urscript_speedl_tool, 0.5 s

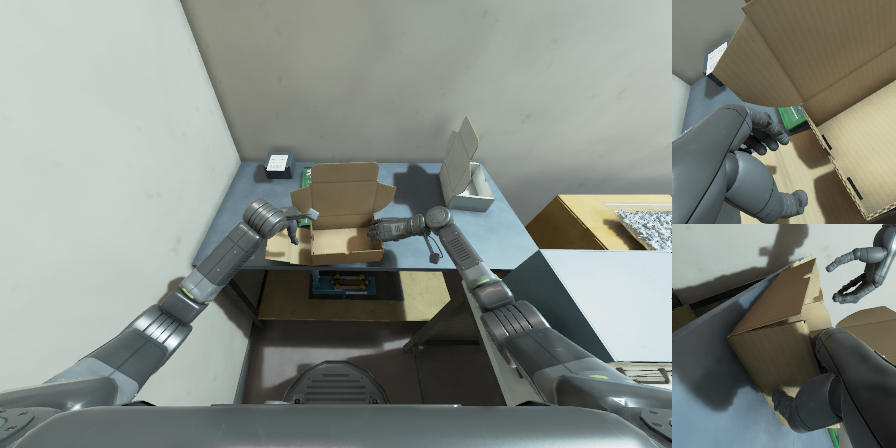R 146 636 470, -26 84 47, -96 -17 -22, 4, tips 15 42 121, 20 60 124, 4 61 124, -12 60 122, -28 62 110. L -125 561 433, 11 99 1, 6 1 -100, 54, tips 15 -15 124, 21 -83 125, 4 -85 125, -12 -87 122, -27 -88 110. Base. Head 0 50. Camera 664, 0 77 64, 100 0 0

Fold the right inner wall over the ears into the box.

speedl(in_tool([0.000, 0.000, 0.000, 0.00, 0.00, 0.00]), a=5) # right
rq_move(255) # right
set_thumb([0.000, 0.000, 0.000]) # right
set_index([0.000, 0.000, 0.000]) # right
set_middle([0.000, 0.000, 0.000]) # right
set_ring([0.000, 0.000, 0.000]) # right
set_little([0.000, 0.000, 0.000]) # right
speedl(in_tool([-0.052, 0.007, -0.007, 0.02, -0.05, 0.04]), a=5) # left
rq_move(82) # left
set_thumb([0.000, 0.000, 0.000]) # left
set_index([0.000, 0.000, 0.000]) # left
set_middle([0.000, 0.000, 0.000]) # left
set_ring([0.000, 0.000, 0.000]) # left
set_little([0.000, 0.000, 0.000]) # left
set_base([0.000, 0.000, 0.000])
set_head([0.00, 0.00])
